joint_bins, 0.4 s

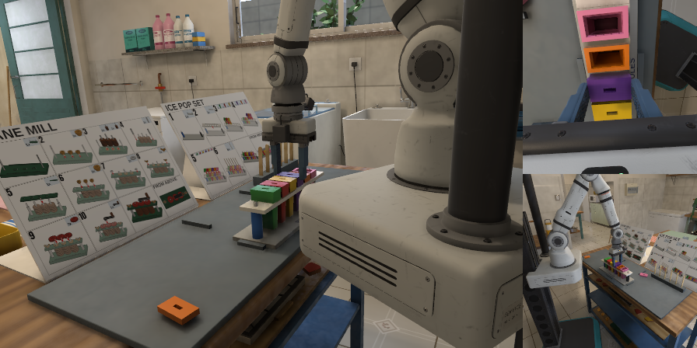R joints -5 26 136 -1 17 67, 421 29 937, 1 0 -100, -88 -47 -1, 53. Torso joints 589. Base. Camera -287 516 1171, 83 -49 -26, -52 -86 -5

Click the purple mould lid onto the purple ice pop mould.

128 123 128 129 133 127 158 128 128 128 128
